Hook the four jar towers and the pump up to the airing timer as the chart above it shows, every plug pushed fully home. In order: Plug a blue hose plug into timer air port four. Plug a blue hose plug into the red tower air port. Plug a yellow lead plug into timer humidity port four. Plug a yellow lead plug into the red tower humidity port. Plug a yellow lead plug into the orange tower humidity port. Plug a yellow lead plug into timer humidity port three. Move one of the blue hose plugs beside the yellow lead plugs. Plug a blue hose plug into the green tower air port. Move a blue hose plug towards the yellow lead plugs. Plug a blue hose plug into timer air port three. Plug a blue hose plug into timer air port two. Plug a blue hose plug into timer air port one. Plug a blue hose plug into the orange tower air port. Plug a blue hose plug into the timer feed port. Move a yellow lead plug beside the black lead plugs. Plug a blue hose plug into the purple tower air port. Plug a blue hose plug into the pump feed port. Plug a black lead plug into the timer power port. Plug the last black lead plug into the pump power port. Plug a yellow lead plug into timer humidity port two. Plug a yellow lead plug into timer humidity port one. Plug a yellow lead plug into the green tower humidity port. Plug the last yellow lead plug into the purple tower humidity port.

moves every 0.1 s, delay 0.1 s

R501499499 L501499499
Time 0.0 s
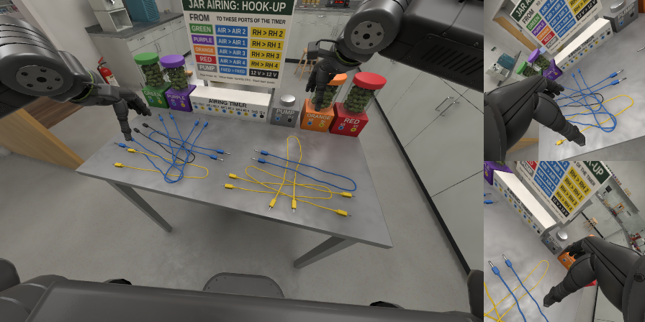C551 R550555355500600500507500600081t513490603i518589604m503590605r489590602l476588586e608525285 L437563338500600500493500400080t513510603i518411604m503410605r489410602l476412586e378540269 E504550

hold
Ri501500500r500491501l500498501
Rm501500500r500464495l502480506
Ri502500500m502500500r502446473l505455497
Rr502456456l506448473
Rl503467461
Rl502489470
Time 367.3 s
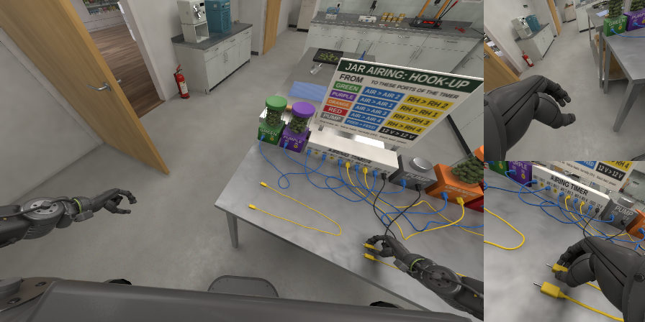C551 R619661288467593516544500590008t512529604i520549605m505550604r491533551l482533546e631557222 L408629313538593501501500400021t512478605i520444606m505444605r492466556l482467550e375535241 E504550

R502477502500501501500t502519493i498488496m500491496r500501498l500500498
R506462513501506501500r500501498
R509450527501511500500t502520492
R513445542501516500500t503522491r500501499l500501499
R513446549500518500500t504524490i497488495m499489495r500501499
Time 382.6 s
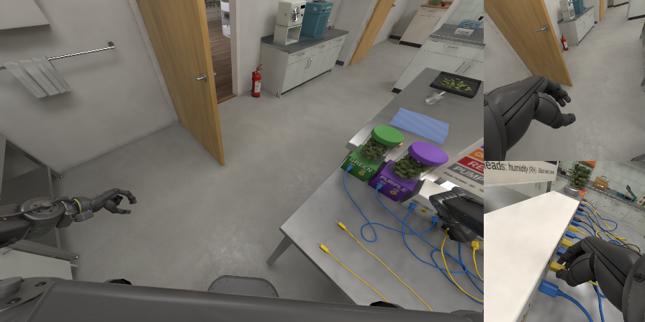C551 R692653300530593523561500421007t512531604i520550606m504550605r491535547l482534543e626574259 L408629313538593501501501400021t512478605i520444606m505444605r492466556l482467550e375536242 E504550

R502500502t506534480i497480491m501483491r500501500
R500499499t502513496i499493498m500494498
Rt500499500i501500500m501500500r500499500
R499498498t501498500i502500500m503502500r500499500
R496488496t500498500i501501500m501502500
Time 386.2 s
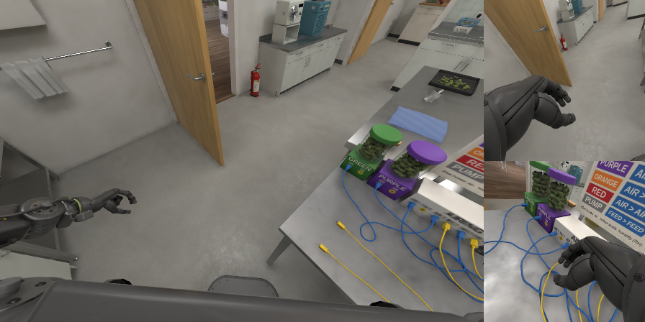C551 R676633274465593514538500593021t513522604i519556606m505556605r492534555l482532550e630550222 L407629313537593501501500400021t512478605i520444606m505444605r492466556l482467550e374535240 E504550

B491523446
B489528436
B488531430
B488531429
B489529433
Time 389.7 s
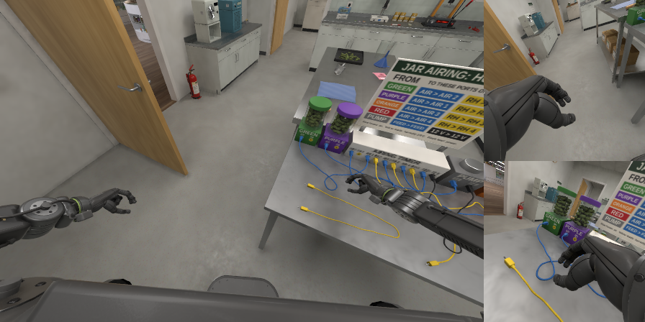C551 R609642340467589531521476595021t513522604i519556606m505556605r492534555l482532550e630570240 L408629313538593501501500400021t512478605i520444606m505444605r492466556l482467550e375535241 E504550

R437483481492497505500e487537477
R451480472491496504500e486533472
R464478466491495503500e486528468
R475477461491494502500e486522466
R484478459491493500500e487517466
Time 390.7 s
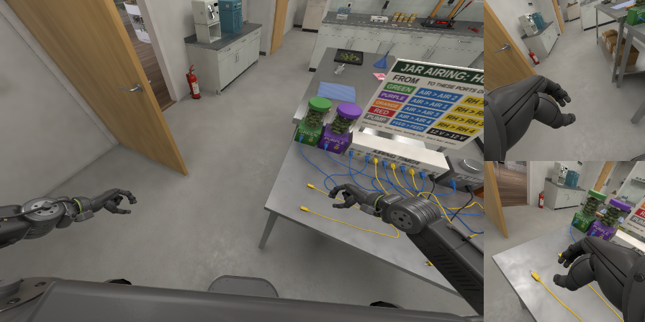C551 R582628316461592506510498599021t513522604i519556606m505556605r492534555l482532550e619590219 L408630313538593501501500400021t512478605i520444606m505444605r492466556l482467550e375536241 E504550

R501495488e498500492
hold
hold
hold
hold
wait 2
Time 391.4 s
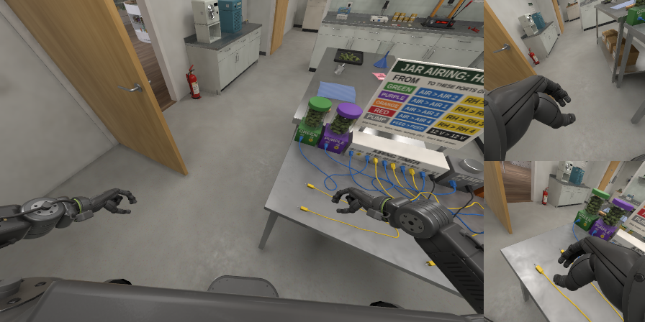C551 R583627312462593502507500600021t513522604i519556606m505556605r492534555l482532550e618591215 L408629313538593501501500400021t512478605i520444606m505444605r492466556l482467550e375536241 E504550

R501499500
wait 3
R496508506500508500500
R491518512500516500500
R484533520501524500500
R479543523501526500500
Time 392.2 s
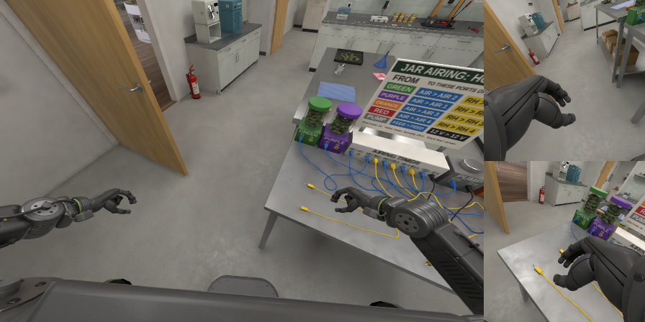C551 R582629313463593504513501599021t513522604i519556606m505556605r492534555l482532550e617593216 L408629313538593501501500400021t512478605i520444606m505444605r492466556l482467550e375536241 E504550

R478546521501521500500
R481542515501514499500
R487529508
hold
hold
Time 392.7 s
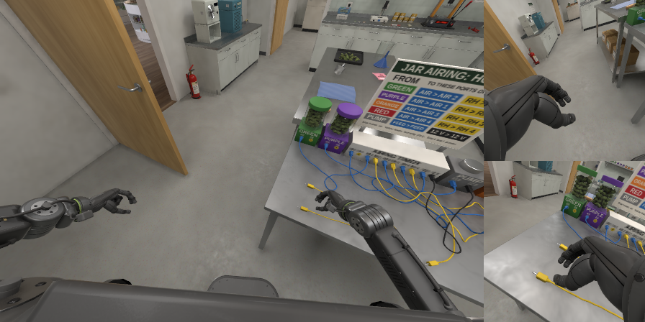C551 R576644321465593514537500593021t513522604i519556606m505556605r492534555l482532550e603610220 L408630313538593501501500400021t512478605i520444606m505444605r492466556l482467550e375535241 E504550

hold
hold
hold
R496511501
R493522502500501501500
R489532504
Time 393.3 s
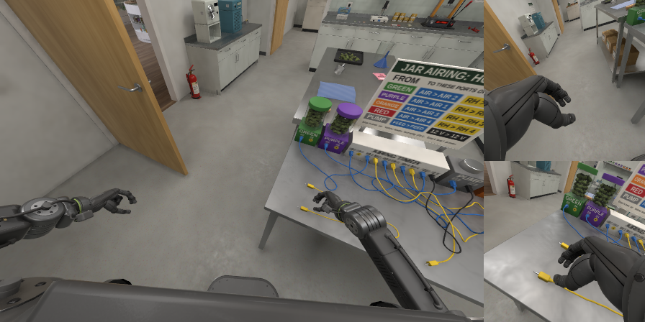C551 R574647321466593515539499592021t513522604i519556606m505556605r492534555l482532550e601612221 L408629313538593501501500400021t512478605i520444606m505444605r492466556l482467550e375536241 E504550

R489534504
R489532504
R491526503t500501501i500496500m500498500
R494517502t500504501i500494500m500495500
R496510500i500494499
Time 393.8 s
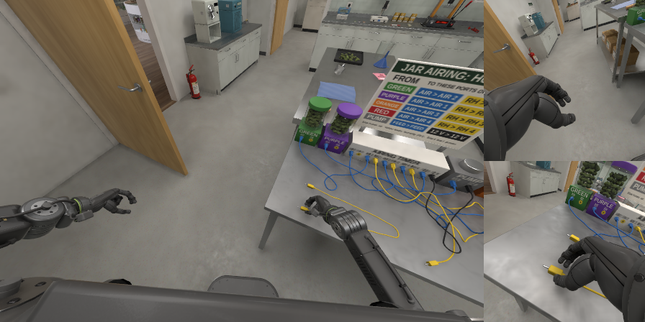C551 R570659323465593515540500592021t513522604i519556606m505556605r492534555l482532550e594616222 L408630313538593501501500400021t512478605i520444606m505444605r492466556l482467550e375535241 E504550

R499504500t500505500i500494500m500495500
Rt500506500i500494500m500496501
Rt500501500i501500500m500496501
Rt500507498i500496499m500499500
Rt502518493i498491496m500495497r500500498l500501499
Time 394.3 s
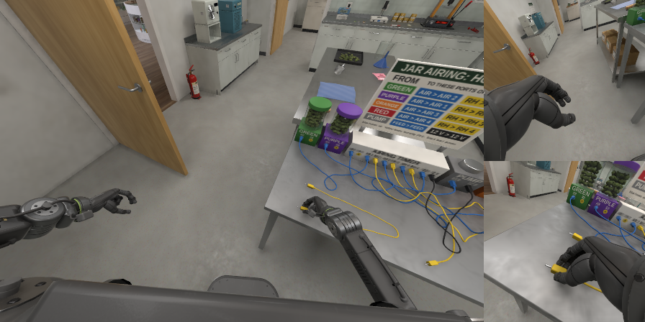C551 R569661324466593516540499592011t512526606i520549606m505550605r492534555l482532550e593617222 L408630313538593501501500400021t512478605i520444606m505444605r492466556l482467550e375536241 E504550

Rt503528487i497485494m499490494l501500498
Rt504530486i497484493m499488494r500500498
Rr500500498l501500498
Ri496484493r500500498l501500498
Rr500500498
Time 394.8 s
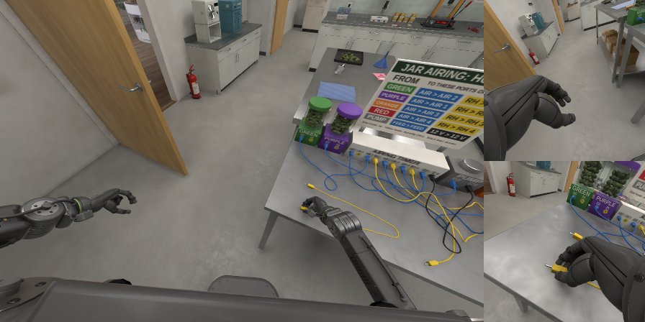C551 R569661324466593516540499592008t512528604i522548606m505550604r492534553l483533548e593617222 L408630313538593501501500400021t512478605i520444606m505444605r492466556l482467550e375536241 E504550

Rr500500498l500500498
R501500498
R501489498t505529486r500500498l500500498
R501475498
R501454499t505526489i495486494m500489495r500500498l500501499
R504439497500502500500t504521492i495488495m500491496r500501498l500501499
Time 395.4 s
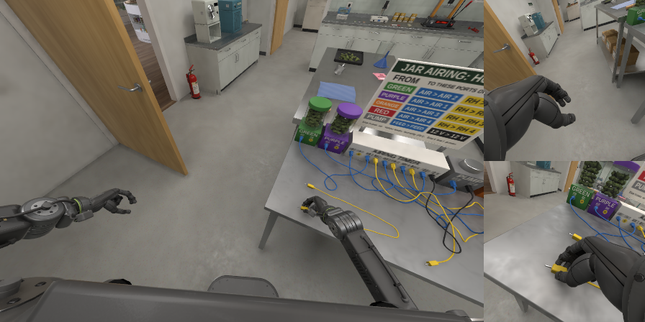C551 R569658324465593515540500592008t512528604i522548605m505550604r492534550l482533544e594617222 L408629313538593501501500400021t512478605i520444606m505444605r492466556l482467550e375535241 E504550

R518436488500509500500t505524490i495487494m500490495
R537444476500517500500t505526488i496485493m499489495l500501499
R555462465500526500500t505529486i497483492m499488494r500501499
R567478457500532500500
R573489453500536500500l500501500
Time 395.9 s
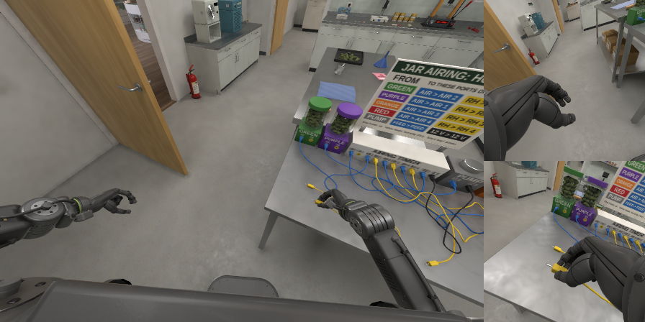C551 R578637318468593520553500585008t513528604i517549606m504549604r492535548l482534543e598613217 L408630313538593501501500400021t512478605i520444606m505444605r492466556l482467550e375536241 E504550

R576494452499538500500m501491496r499501499
R577496452499539499500
R577498452499539499500t500528486e478496470
R576498452499538499500e480498477
R573498454500537499500t498528487e484500485
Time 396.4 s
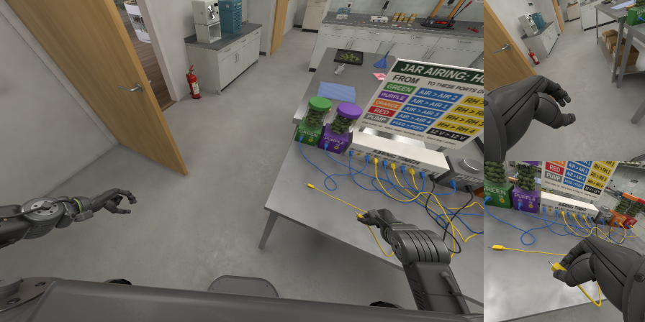C551 R607634301481592533587500550007t516529604i514550605m505547604r491536547l482535543e591610201 L408629313538593501501500400021t512478605i520444606m505444605r492466556l482467550e375536241 E504550

R563498460500532499500e488502492
R550499468500526499500
R532500479
R518500489499509499500t498528487i502481492
hold
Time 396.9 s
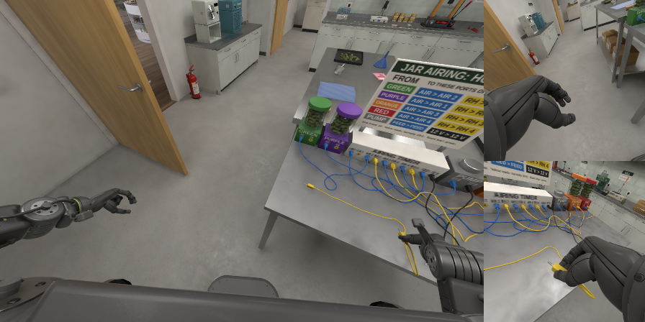C551 R630633287495592538599500513008t515528604i514549605m505548604r491536547l482535543e586610197 L408629313538593501501500400021t512478605i520444606m505444605r492466556l482467550e375535241 E504550

Rt496521491i501486494m500494497
Rt501520492i497493497m499491495
Rt507520493i497497499m498488494
Rt510519493i498495498
B501500503
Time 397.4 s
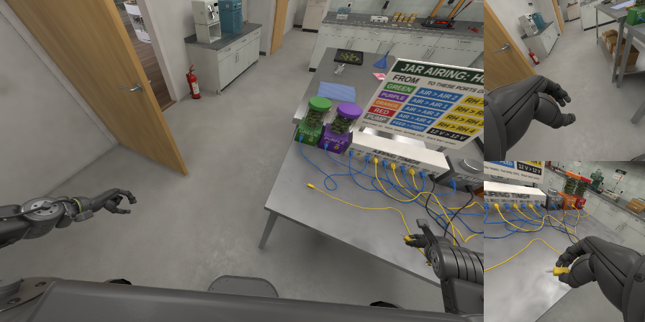C551 R632633286497593537600500509007t506529603i521546605m506552605r491536547l482535543e586611197 L408629313538593501501500400021t512478605i520444606m505444605r492466556l482467550e375535241 E504550

Ri497491497 B505501512
B512503526
Ri497489496m500490496 B519504541
B524505554
B528507565
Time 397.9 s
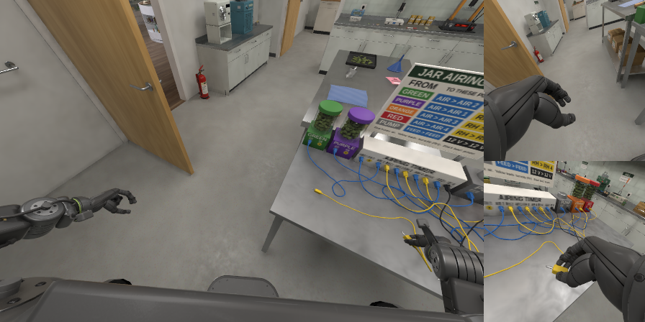C550 R632633287497593538600500509009t510529604i520549606m504551605r491536547l482535543e586611199 L407629314537593501501501400021t512478605i520444606m505444605r492466556l482467550e375536243 E504550

B532508572
Rt505520493i498488495 B533508575
B533508575
B532508572
Rt506521492 B529508566
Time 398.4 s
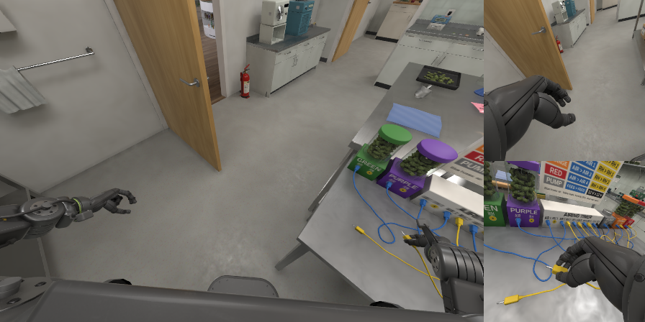C551 R632633286497593537600500509009t510528604i521548606m504550605r491536547l482535543e586611197 L407629313538593501501500400021t512478605i520444606m505444605r492466556l482467550e375535241 E504550

B525506557
B520505545
B514503531
B507501516
hold
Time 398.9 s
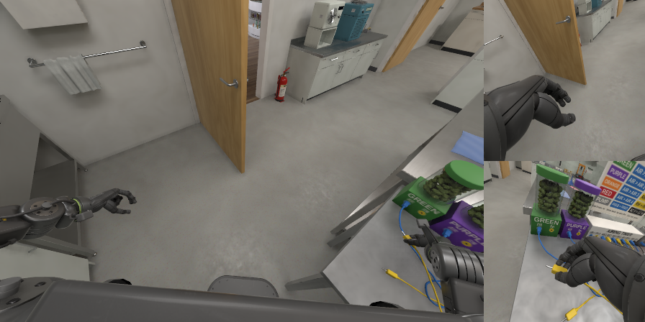C551 R632633286497593537600499509009t511528605i521548606m504550605r491536547l482535543e586611196 L408630313538593501501500400021t512478605i520444606m505444605r492466556l482467550e375535240 E504550

hold
hold
hold
hold
R512501493500506500500
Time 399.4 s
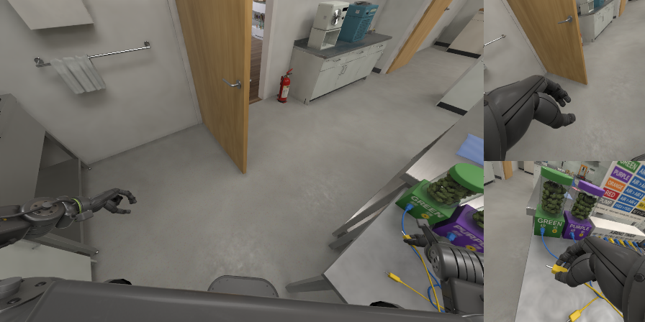C551 R632633286497593537600500509009t511528605i521548606m504550605r491536547l482535543e586611198 L408629313538593501501500400021t512478605i520444606m505444605r492466556l482467550e375535242 E504550

R525503484500513500500t506521491i497488495
R545506472500522500500
R560508463500530500500e501505509
R570509456500535500500t506524490i496486494m500490495e506505514
R575510453500539500500t506527489i496484493m500489494e519497512
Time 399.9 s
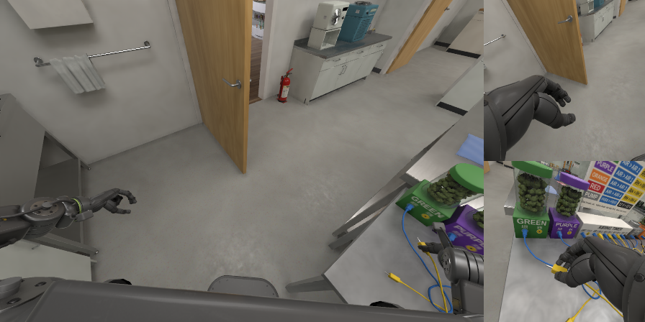C551 R643634279504593537600500490009t512528604i521549606m504549605r491536547l482535543e585612199 L408629313538593501501500400021t512478605i520444606m505444605r492466556l482467550e375535241 E504550

R577510451500540500500t506529486i496483492m500488493e541475501
R579510451499540500500e558455494
R580509451499540499500e562447498
R579511453499540499500e555456513
R572523462499535499500e543474529
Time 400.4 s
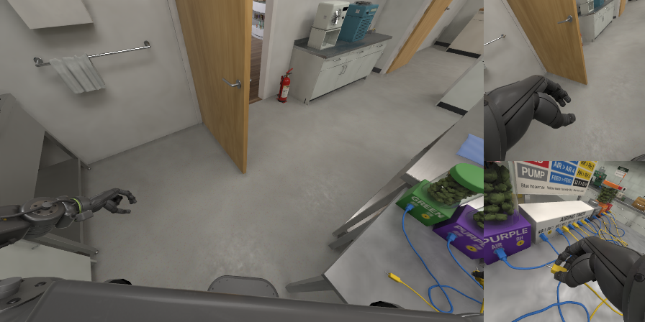C551 R674639261521593531582501442008t513527605i523547605m504548604r491536547l482535543e600602200 L408629313538593501501500400021t512478605i520444606m505444605r492466556l482467550e375535241 E504550

R563536474499528499500e532490542
R551538491499518499500
R539531503i493483492
R525518507
hold
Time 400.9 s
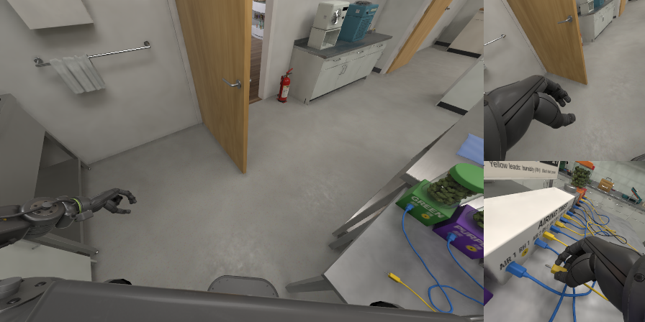C551 R698651251530593521557501418008t513527605i523547605m504548604r491536547l482535543e613597214 L407629313538593501501500400021t512478605i520444606m505444605r492466556l482467550e375535241 E504550

hold
Rt506527489i496484493m501491496
Rt505522492i496486494m501494497
hold
Ri497486494
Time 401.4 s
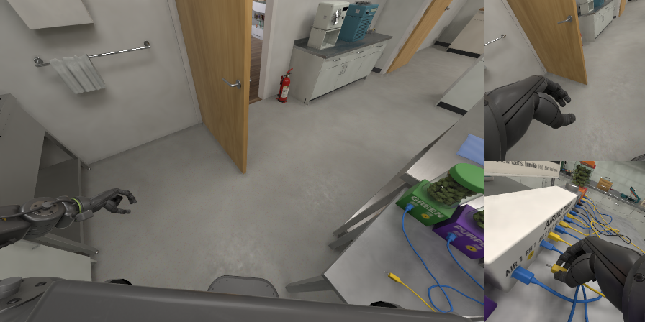C551 R701653253531593521556500417009t514527605i520548606m505548604r491536547l482535543e615596219 L407629313538593501501500400021t512478605i520444606m505444605r492466556l482467550e375535241 E504550

Rt503522491i499487494
hold
hold
hold
R505499502502496497500
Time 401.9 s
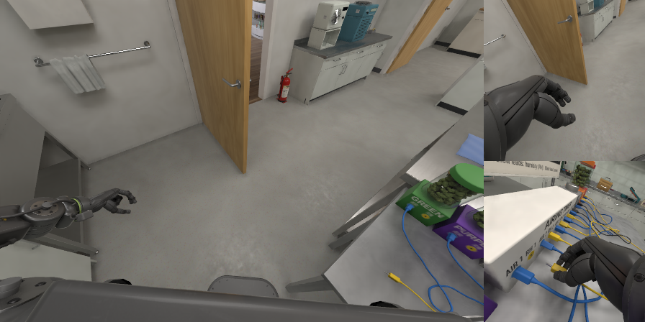C551 R701653253531593521556500417009t515527605i520549605m505548604r491536547l482535543e615596219 L407629313538593501501500400021t512478605i520444606m505444605r492466556l482467550e375535241 E504550

R510499504503492495500
R514499507503492495500
R515499508
R512499507t502524490i496485494m499493497
Rt502523490
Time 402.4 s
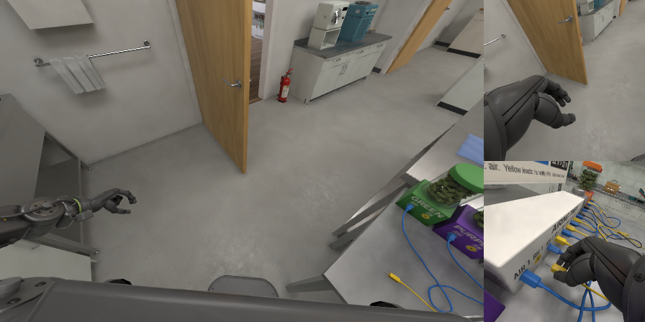C551 R705653255533591525562499421009t515527605i520549605m505548604r491536547l482535543e616596220 L407629313538593501501500400021t512478605i520444606m505444605r492466556l482467550e375535241 E504550

R503499502t502521492i498486495m500494498
Rt502521492i500486495m500494497
hold
hold
hold
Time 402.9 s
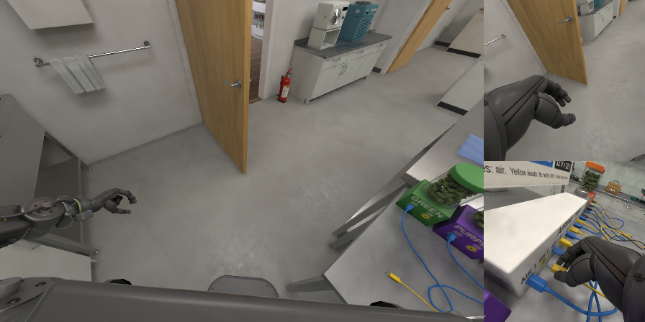C551 R707653256534591526562499422009t513528605i520549606m505549604r491536547l482535543e616596222 L407629313538593501501500400021t512478605i520444606m505444605r492466556l482467550e375535241 E504550

hold
hold
R499499500
hold
hold
hold
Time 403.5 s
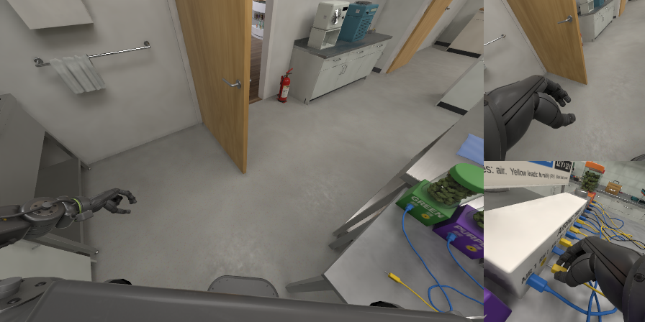C551 R707653256534591526562499422009t513528605i520549606m505549604r491536547l482535543e616596222 L407629313538593501501500400021t512478605i520444606m505444605r492466556l482467550e375535241 E504550

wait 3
R500500499500504501500
R500500499499507503500
R501499501497510504500
R501499502496511505500
R502499503497509504500
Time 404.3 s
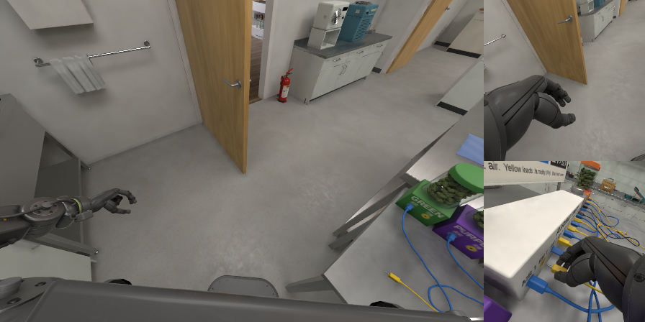C551 R707653256533592522556500417009t513528605i520549606m505549604r491536547l482535543e617595224 L407629313538593501501500400021t512478605i520444606m505444605r492466556l482467550e375535241 E504550

R504499503
R506499504
R508499505
hold
Rt504522491i497486494m500492496
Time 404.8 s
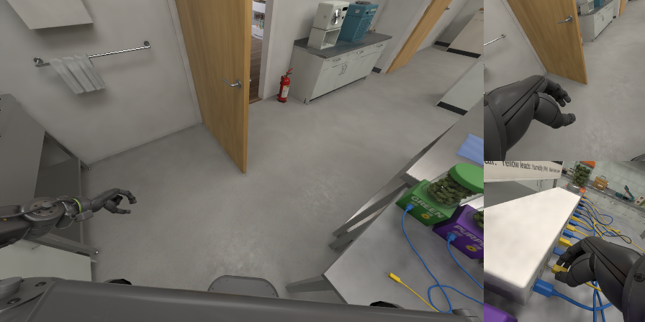C551 R709653257531593518551500414009t511528604i520548606m505550604r491536547l482535543e619594233 L408629313538593501501500400021t512478605i520444606m505444605r492466556l482467550e375535241 E504550

Rt506525489i497484493m500490495
R503500503t507527487i496483492m499489495
Rt507529487i495483492m499488495
Rt509529486i493484492
Rt510530486i492486493m499485493
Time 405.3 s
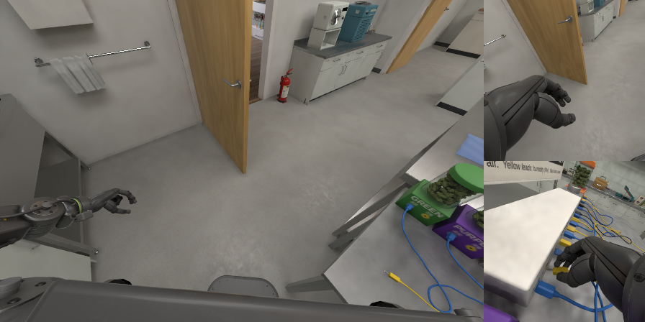C551 R709652258531593518551500414001t512532603i521538602m506552605r491536547l482535543e620593234 L408629313538593501501500400021t512478605i520444606m505444605r492466556l482467550e375535242 E504550

R500500500t504529484i497494497m498482491
R499500500i498492497
R498501501t505529483i498491495m501481490
R499501504501503499500t504523487i497492496m505484492
R500501505501505498500t502515492i497496498m505487494
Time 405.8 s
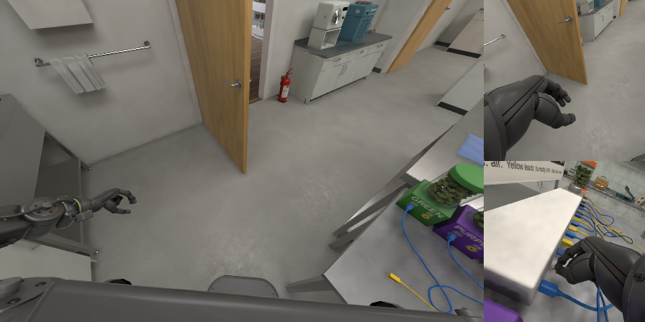C551 R709653259531593518551500414000t513537602i520540603m500552606r491536547l482535543e620593235 L407629313538593501501500400021t512478605i520444606m505444605r492466556l482467550e375535241 E504550

R502501505503504496500i499494497
R504502503503501495500t506521489i500493497m503481491
R505500502502499497500t506526485i498491495m501478489
R506499502500498500500t506528484i498490495
R506497504499500503500t507530482i498489494m498476488
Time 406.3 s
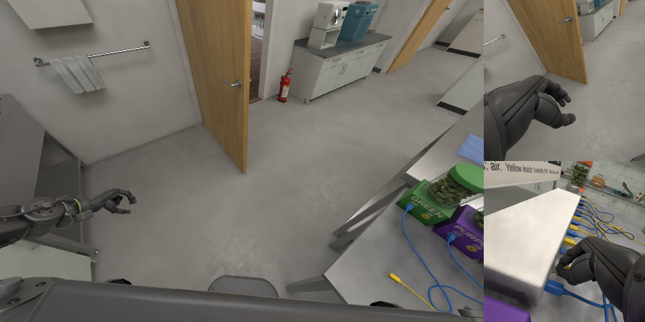C551 R711653260536591519548500412000t511535602i519537602m507555607r491536547l482535543e620594237 L408629313538593501501500400021t512478605i520444606m505444605r492466556l482467550e375535241 E504550

R506497506498502504500t508534477i496489493m495474485
R504499506499505501500t509537473i496487492m496471484
R502500505501505499500t510538471i497486491m498470482
R503500504502502497500
R503500503501498498500
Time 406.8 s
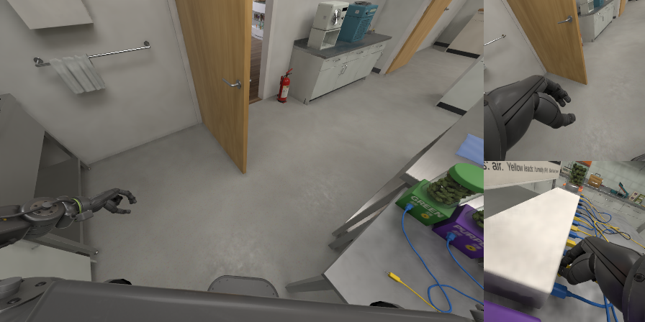C551 R712653261534592517544500410000t510538602i517534601m505556607r491536547l482535543e621591245 L408629313538593501501500400021t512478605i520444606m505444605r492466556l482467550e375535242 E504550

hold
hold
R503500503
hold
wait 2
R501500502t510537473m499471484
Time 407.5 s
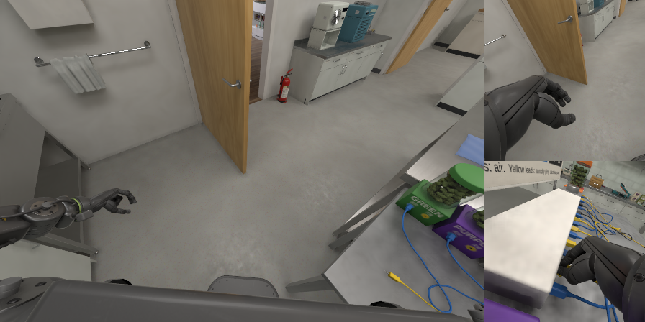C551 R712653261535592517546499411000t509538602i517534601m505556607r491536547l482535543e621591244 L408629313538593501501500400021t512478605i520444606m505444605r492466556l482467550e375535242 E504550

R500500500t508531480i498493495m499473485r500500501l500499501
Rt505510495i501506501m500485493r501498503l501498503
R500499500t503491502i503516504m501496497r500498507l501498506
R498498498501497500500t503486502i503517504m501498497r500499504l500499503
R496497495501494501500t504486502i503518504r500499504l500500502
